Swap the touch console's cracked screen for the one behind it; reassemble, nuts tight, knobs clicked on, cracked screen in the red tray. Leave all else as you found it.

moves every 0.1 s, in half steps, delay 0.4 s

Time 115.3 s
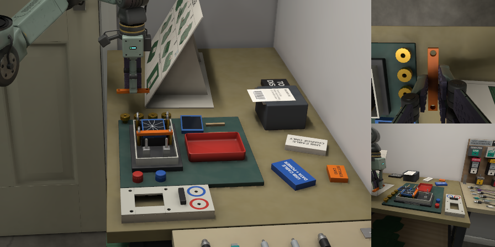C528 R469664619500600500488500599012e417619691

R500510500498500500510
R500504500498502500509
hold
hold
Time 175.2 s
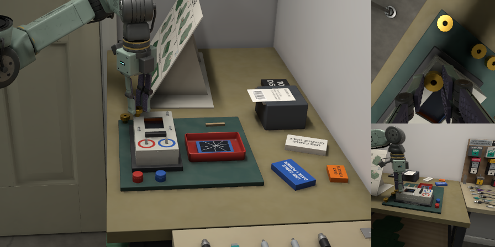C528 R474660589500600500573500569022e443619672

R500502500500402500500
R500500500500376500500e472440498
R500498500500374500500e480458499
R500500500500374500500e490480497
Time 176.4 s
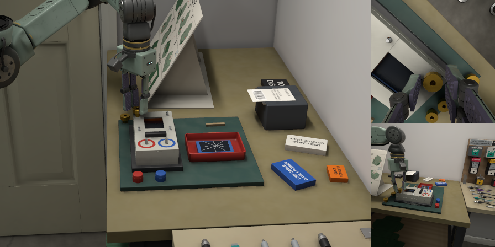C528 R474660590500600500411500546031e438610672

R500500500500372500500e498498500
R500500500500372500500e502504500
R500500500500374500500e502502500
R500500500500372500500e502502498
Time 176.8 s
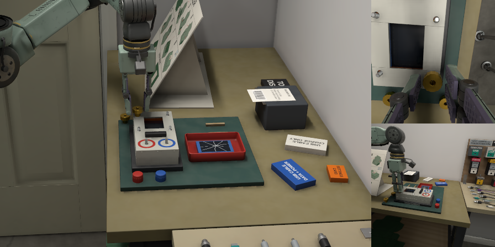C528 R474660590500600500408500461031e438610672

R500500500500372500500e500500498
R500500500500372500500e502502498
R500500500502374500500e502500498
R500500500500374500500e500498498
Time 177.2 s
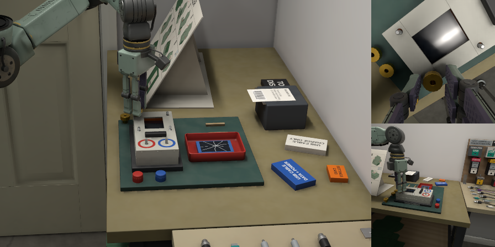C528 R474660590500600500462500407031e438610672

R500500500500382500469e504506498
R500500500500426500500
R500500498500480500500e506510500
R500500500500546500500
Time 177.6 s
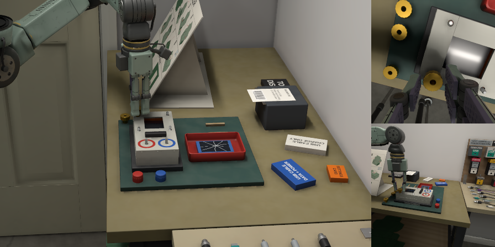C528 R474660590500600500550500413031e439610672

R500500500500596500500
R500500500500620500500
R500500498500628500500e512524499
R500500498500628500500e504508498
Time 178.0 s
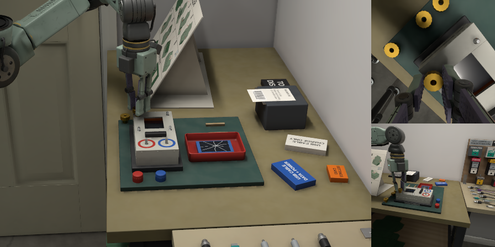C528 R474660590500600500579500439023e439611672

R500500498500626500500e502502498
R500500498500628500500e498496500
R500500498500626500500e502502500
R500500498500626500500e498496500
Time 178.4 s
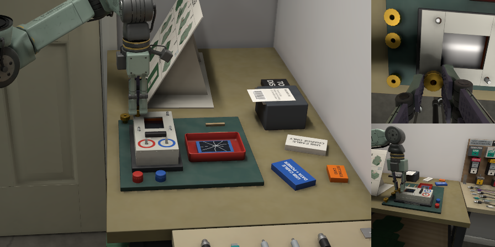C528 R474660590500600500508500400022e443618672

R500500498500626500500e500498498
R500500498500628502500e500496498
R500500498500628502500e500494498
R498500498500628500500e502500498
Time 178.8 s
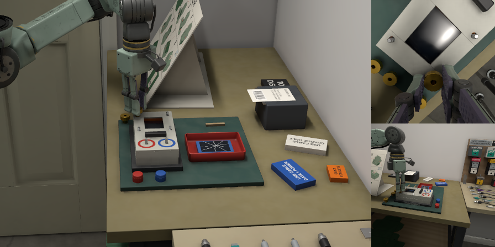C528 R474660590500600500427500431022e443619672

R498500498500628500500e502504500
R498500498500628502500e504506498
R498500498500628502500e498496500
R498500498500628502500e502502500
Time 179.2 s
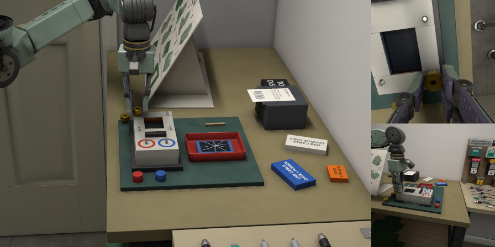C528 R474660590500600500401500513022e442618672

R498500498500628502500e500498500
R498500498500626500500e500496498
R498500500500628500500e498496500
R498500500500628500500e502504500
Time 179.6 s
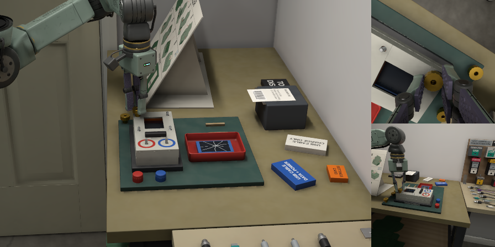C528 R474660590500600500449500586022e443619672

R500500500500622500500e502504498
R500500498500580500500
hold
hold
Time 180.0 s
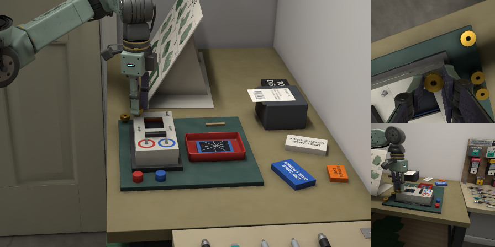C528 R474660590500600500534500594023e443618672

hold
R500500498500526500500
R500500498500542500510
R500500498498536500500
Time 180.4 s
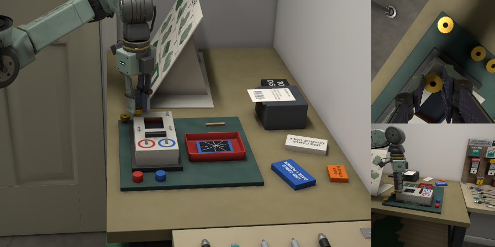C528 R474660590500600500571500570023e443619672

R500500500500518500500
R500500500500506500500
hold
hold
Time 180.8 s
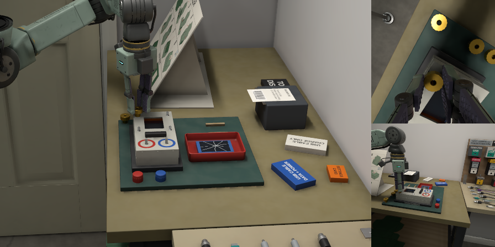C528 R474660589500600500584500555027e444622672

hold
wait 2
R502480502500482500500
R504464504500458500500
R507464509500424500500e476448502
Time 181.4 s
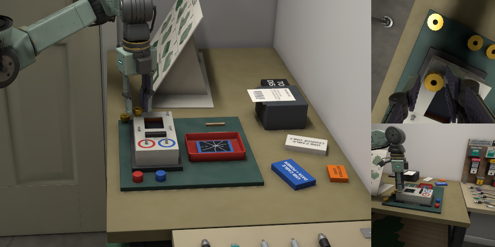C528 R474660589500600500585500553033e444622672

R513480515500400500500e470446506
R521490523500386500500e465448508
R524494528500382500500e466452506
R526498528500384500500e479482509
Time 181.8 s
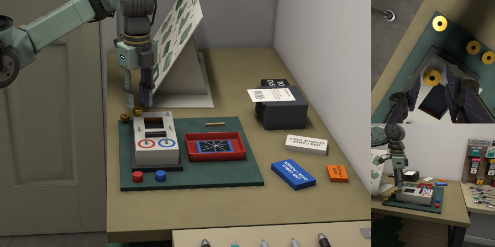C528 R475656590500600500573500568033e443619672

R526498528500386500500e485492509
R526500530500382500500e493506510
R526500532500382500500e488494507
R526502530500382500500e491500507
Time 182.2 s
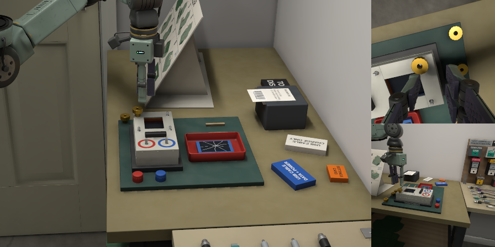C528 R479654595500600500503500600033e437608673

R526500530500382500500e490496507
R524504528500384500500e496504506
R522506526502382500500e496502506
R519512521502382500500e500508506
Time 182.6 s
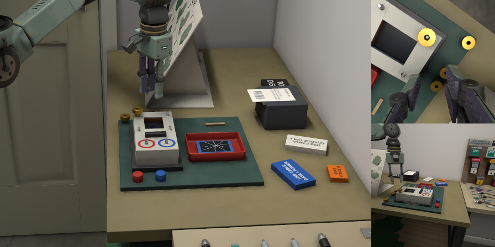C528 R485654602500600500422500562033e434607675

R517516517502382498500e498506506
R511522513500384498500e499514508
R507526510500384500500e500512506
R506534506500382500500e498506506
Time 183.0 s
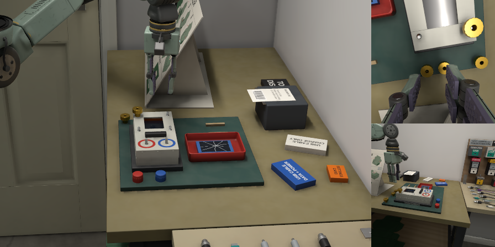C528 R489655607499600500401499484033e433608676

R504536502500384500500e502514506
R500536500500386500500e500508504
R500536500500398500500e504520506
R500522500500436500500e506522506
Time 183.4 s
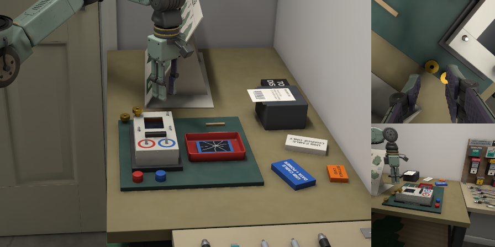C528 R491659609500600500436500423033e433610677

R500508500500474500500e506518504
R500500500e502504500
hold
R500502500
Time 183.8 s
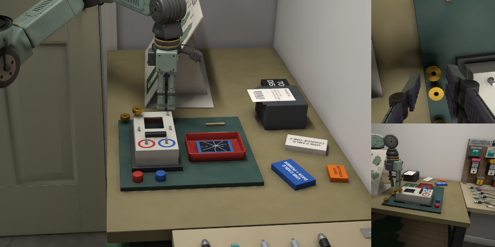C528 R492667609500600500506500400033e433612678

R500514500
R498526500
R498530498
R500526498500500500467
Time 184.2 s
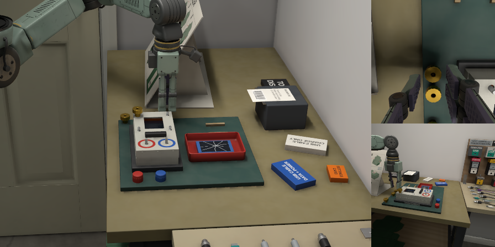C528 R492667609500600500511500401033e434614678

R500516500
R500508502
hold
hold
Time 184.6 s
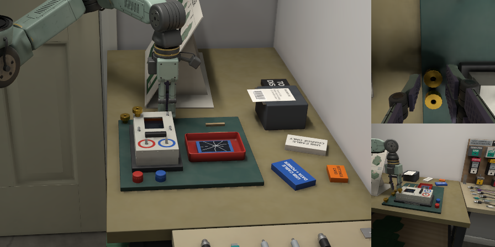C528 R491672609500600500511500401033e434616679

hold
hold
R500488500
R500476500
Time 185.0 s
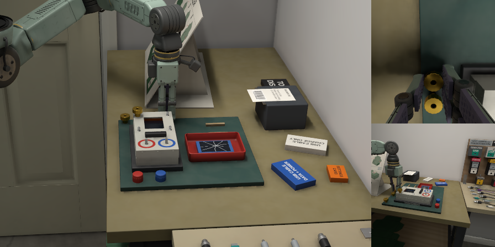C528 R491674609500600500511500401023e435617679

R500464500
R500456500500496500500
R500436498500472500500
R501420492500446500500e493452482
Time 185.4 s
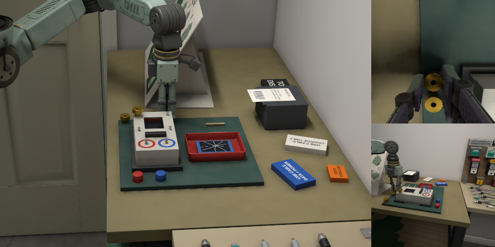C528 R491672609500600500511500401022e434617679

R504424466500424500500e516466467
R506442436500414500500e539484454
R508470412500416500500e554492441
R508488400500422500500e558498434
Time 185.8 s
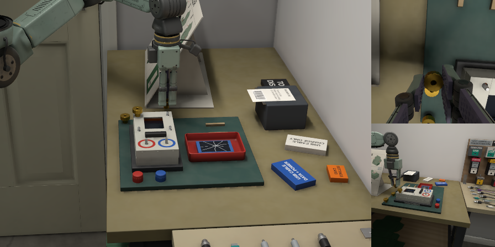C528 R491661609500600500524500403022e433612678

R511500394500424500500e559500428
R510504400500426500500e549496429
R508516414500428500500e544508441
R506526432500434498500e535514456
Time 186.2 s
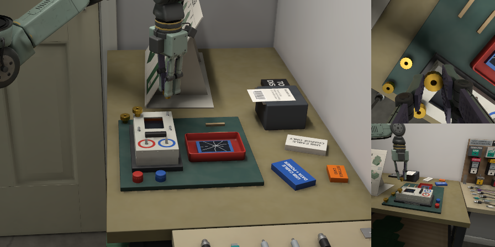C528 R493651595500600500573500432022e439607669

R505528460498456500500
R501518486498482500500
hold
hold
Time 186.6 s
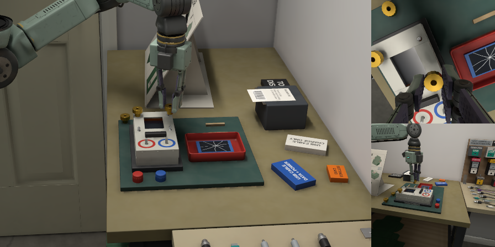C528 R494653576500600501597501476022e450607655

hold
R500508500
R500514500
R500518500
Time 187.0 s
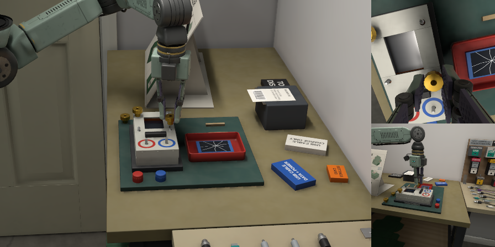C528 R495656573500600500599500490022e453608652

R502516500
hold
hold
R502502498500550498500
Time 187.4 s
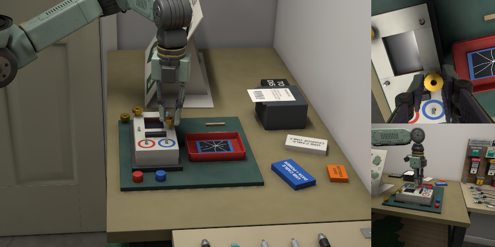C528 R495658573500600500599500490022e453609652

R502502498500600498500
R502502498500624500500
R502502498498628500500e516542501
R500502498498626500500
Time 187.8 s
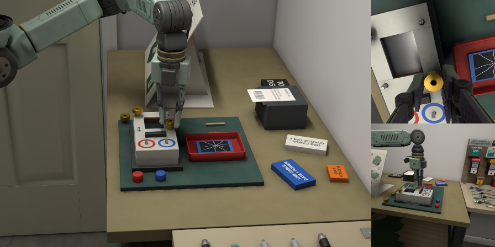C528 R495659573500600500599500487022e453610652

R500502498498628500500e506520500
R500502498498626500500e500504502
R500502498498626500500
R500502498498628500500e500500500
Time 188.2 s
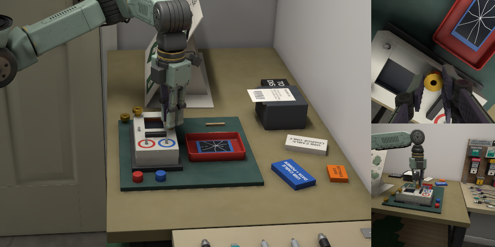C528 R495659573500600500555500417022e456616652

R500502498498628500500
R500502498500628500500e500502502
R498502498500628502500e500498500
R498502498500626502500
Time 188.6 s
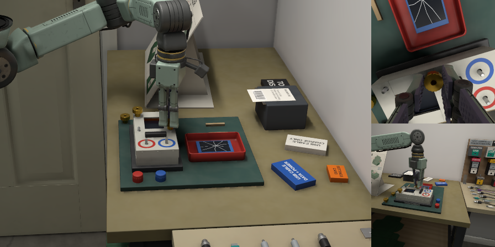C528 R495660573500600500460500408022e457619652

R498502498500626502500e500498498
R498502500500626502500e500500500
R498502500500626502500e502504498
R498502500500628502500e500500500
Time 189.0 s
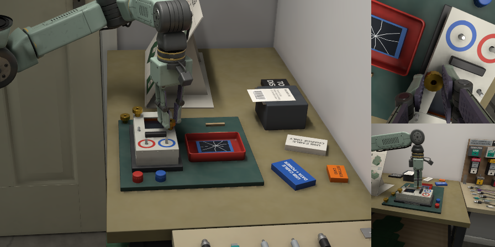C528 R495660573500600500407500464022e457618652

R498502500500628502500
R498502500500628502500e498496500
R498502500500628500500e500498498
R500502500500626500500
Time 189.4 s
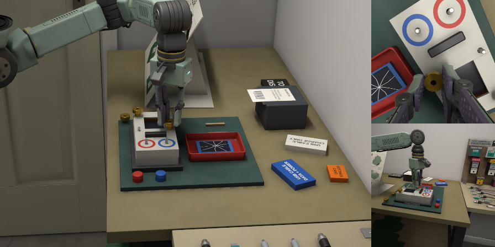C528 R495660573500600500413500549022e457619652

R500502500500626500500e500500500
R500502500500628500500
R500502500500620500500
R500502500500578500500
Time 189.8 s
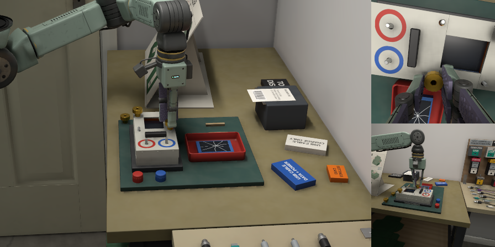C528 R495660573500600500484500599022e457618652

R500502500500530500500
hold
hold
R500502500500498500510
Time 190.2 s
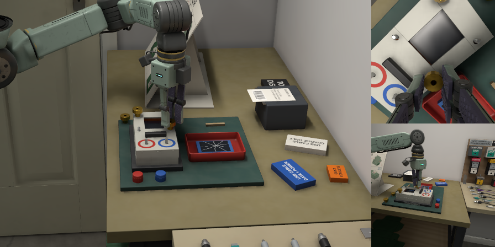C528 R495660573500600500564500577022e457621652

R500502500500490500509
R500502500500448500500
R500502500500404500500e490470501
R500502500500378500500
R500500500500372500500
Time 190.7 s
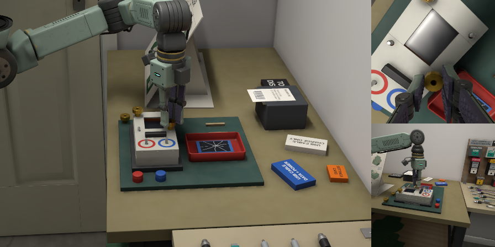C528 R495660573500600500568500573022e458622652

R500500500500372500500
R500498502500372500500
R500500500500376500500e490474497
R500500500500374500500e496490500
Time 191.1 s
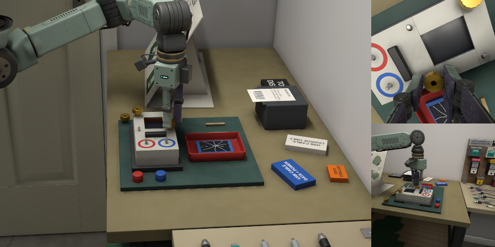C528 R495660573500600500509500600031e455615652

R500500500500374500500e500500500
R500500500500374500500e500504502
R500498500500374500500e496494502
R500500500500374500500e500500500
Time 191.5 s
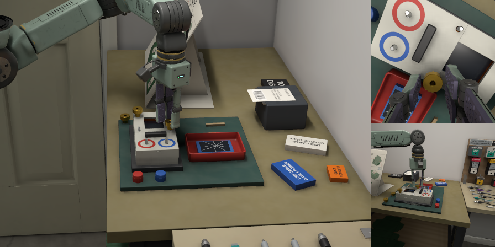C528 R495660573500600500435500576031e453610652

R502500500500372500500e498496500
R500500500500372500500e502506502
R500498500500374500500e500498500
R500500500500372500500e504506500
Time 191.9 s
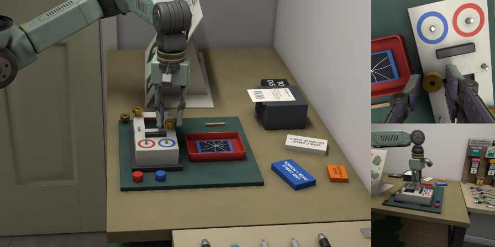C528 R495660573500600500400500498031e453610652

R500500500500374500500
R500500500500372500500e500502500
R500500500502374500500e500498498
R500502500500374500500e504510500
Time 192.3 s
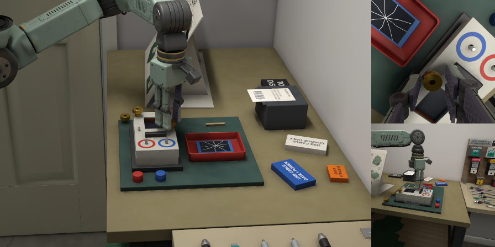C528 R495660573500600500439500421031e453610652

R500500500500376500500e498498502
R500500500500380500469e504510500
R500498500500424500500
R500500500500478500500e506514500
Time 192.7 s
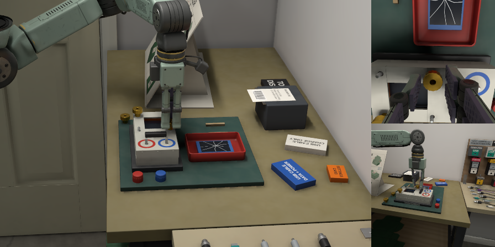C528 R495660573500600500524500403031e453610652

R500500500500546500500
R500500498500596500500
R500500498500624500500
R500500498500626500500
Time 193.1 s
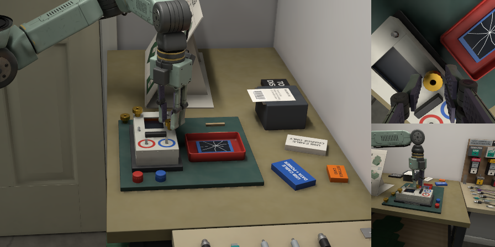C528 R495660573500600500584500446028e454611653

R500500498500630500500
R498500498500630500500e504510500
R498500498500626500500
R498500498500630502500e498494500
